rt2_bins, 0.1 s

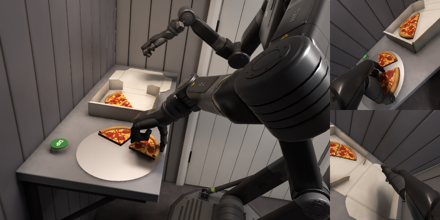R 456 -211 922, 0 0 -100, 98 18 0, 0, tips 65 96 80, 23 80 105, 5 84 111, -13 78 106, -32 69 91. L 321 270 823, 2 0 -100, -100 0 -2, 49, tips 15 -2 125, 15 -89 125, 6 -44 70, -10 -40 63, -21 -39 57. Base. Camera 161 826 1248, 19 -86 -47, -96 -27 12

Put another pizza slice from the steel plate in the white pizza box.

0 128 128 128 128 128 128 255 128 128 128 128 128 128 128 128 128 128 128 128 128 128 128 129 127 142 128 128 122 164 128 127 128 128 128 128 128 128 128 128 128 128 128 128 128 128 128 128
